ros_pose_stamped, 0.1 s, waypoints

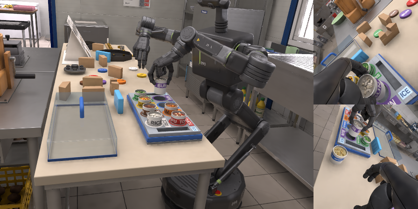R 391 -191 116, 1 1 -100, 72 70 1, 65, tips 15 7 125, 24 87 126, 6 87 126, -9 40 66, -22 39 59. L 476 79 112, 0 0 -100, -89 46 0, 44, tips 15 -16 124, 23 -75 126, 6 -75 125, -10 -43 56, -22 -42 51. Base. Camera 1167 975 457, -56 -74 -37, -81 58 8
right_pose: {position: {x: 0.3908, y: -0.1912, z: 0.1163}, orientation: {x: 0.390, y: 0.921, z: 0.004, w: 0.002}}
right_gripper: {position: 0.0650}
right_thumb: {thumb_x: 0.0152, thumb_y: 0.0069, thumb_z: 0.1246}
right_index: {index_x: 0.0239, index_y: 0.0872, index_z: 0.1255}
right_middle: {middle_x: 0.0061, middle_y: 0.0865, middle_z: 0.1257}
right_ring: {ring_x: -0.0095, ring_y: 0.0403, ring_z: 0.0662}
right_little: {little_x: -0.0216, little_y: 0.0388, little_z: 0.0590}
left_pose: {position: {x: 0.4763, y: 0.0786, z: 0.1125}, orientation: {x: -0.518, y: 0.855, z: 0.000, w: 0.003}}
left_gripper: {position: 0.0442}
left_thumb: {thumb_x: 0.0150, thumb_y: -0.0159, thumb_z: 0.1243}
left_index: {index_x: 0.0235, index_y: -0.0755, index_z: 0.1255}
left_middle: {middle_x: 0.0060, middle_y: -0.0747, middle_z: 0.1251}
left_ring: {ring_x: -0.0099, ring_y: -0.0433, ring_z: 0.0561}
left_little: {little_x: -0.0220, little_y: -0.0419, little_z: 0.0505}
base: {forward: 0.0000, left: 0.0000, turn_left: 0.000}

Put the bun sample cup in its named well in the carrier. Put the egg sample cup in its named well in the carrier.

right_pose: {position: {x: 0.3346, y: -0.2834, z: 0.1155}, orientation: {x: 0.308, y: 0.951, z: 0.002, w: -0.004}}
right_gripper: {position: 0.0646}
right_thumb: {thumb_x: 0.0152, thumb_y: 0.0070, thumb_z: 0.1246}
right_index: {index_x: 0.0239, index_y: 0.0883, index_z: 0.1255}
right_middle: {middle_x: 0.0071, middle_y: 0.0874, middle_z: 0.1257}
right_ring: {ring_x: -0.0095, ring_y: 0.0405, ring_z: 0.0662}
right_little: {little_x: -0.0214, little_y: 0.0388, little_z: 0.0590}
left_pose: {position: {x: 0.4766, y: 0.0788, z: 0.1131}, orientation: {x: -0.519, y: 0.855, z: 0.000, w: 0.003}}
left_gripper: {position: 0.0301}
left_thumb: {thumb_x: 0.0166, thumb_y: -0.0429, thumb_z: 0.1183}
left_index: {index_x: 0.0226, index_y: -0.0605, index_z: 0.1226}
left_middle: {middle_x: 0.0063, middle_y: -0.0617, middle_z: 0.1212}
left_ring: {ring_x: -0.0101, ring_y: -0.0427, ring_z: 0.0559}
left_little: {little_x: -0.0216, little_y: -0.0420, little_z: 0.0504}
base: {forward: -0.0002, left: 0.0004, turn_left: 0.001}
